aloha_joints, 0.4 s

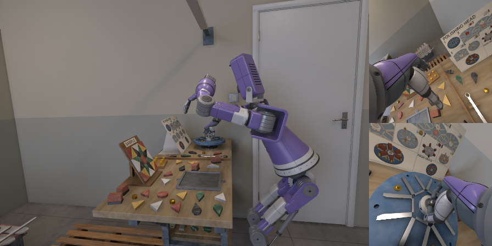R joints 99 98 -76 124 56 -66 65, 426 -442 86, -1 0 -100, 87 -49 -1, 13, tips 17 27 106, 17 67 108, 6 44 70, -10 40 64. L joints 134 4 -62 92 66 -115 77, 478 -79 343, 0 0 -100, -100 0 0, 96, tips 15 12 123, 21 -106 124, 4 -106 125, -13 -107 122. Torso joints 393. Base. Camera 228 1347 480, 22 -96 -15, -98 -21 -5
[2.335, 0.073, -1.081, 1.607, 1.156, -2.007, 1.343, 1.00, 0.015, 0.012, 0.123, 0.021, -0.106, 0.124, 0.004, -0.106, 0.125, -0.013, -0.107, 0.122, 1.732, 1.707, -1.332, 2.165, 0.972, -1.144, 1.139, 0.14, 0.017, 0.027, 0.106, 0.017, 0.067, 0.108, 0.006, 0.044, 0.070, -0.010, 0.040, 0.064, 0.393, 0.000, 0.000, 0.000]

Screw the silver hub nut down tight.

[2.335, 0.072, -1.082, 1.606, 1.156, -2.007, 1.343, 1.00, 0.015, 0.012, 0.123, 0.021, -0.106, 0.124, 0.004, -0.106, 0.125, -0.013, -0.107, 0.122, 1.752, 1.768, -1.371, 1.947, 1.609, -0.789, -0.031, 0.14, 0.017, 0.027, 0.106, 0.017, 0.067, 0.108, 0.006, 0.044, 0.074, -0.010, 0.041, 0.065, 0.393, 0.000, 0.000, 0.000]
